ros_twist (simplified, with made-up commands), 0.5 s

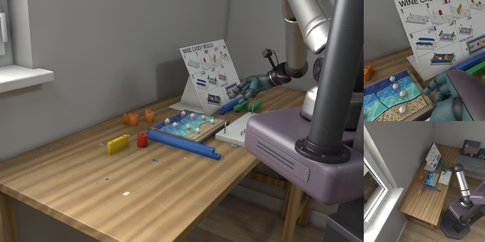R 630 -152 133, 14 65 -74, 98 -22 0, 36, tips 15 12 125, 15 82 125, 6 44 73, -10 40 64, -22 40 57. Camera -468 627 522, 84 -42 -35, -43 -90 6

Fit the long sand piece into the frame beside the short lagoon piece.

twist: {linear: {x: -0.022, y: -0.032, z: -0.001}, angular: {x: -0.03, y: 0.00, z: -0.04}}
gripper: {position: 0.036}
thumb: {thumb_x: 0.000, thumb_y: 0.000, thumb_z: 0.000}
index: {index_x: 0.000, index_y: 0.000, index_z: 0.000}
middle: {middle_x: 0.000, middle_y: 0.000, middle_z: 0.000}
ring: {ring_x: 0.000, ring_y: 0.000, ring_z: 0.002}
little: {little_x: -0.001, little_y: 0.000, little_z: 0.003}
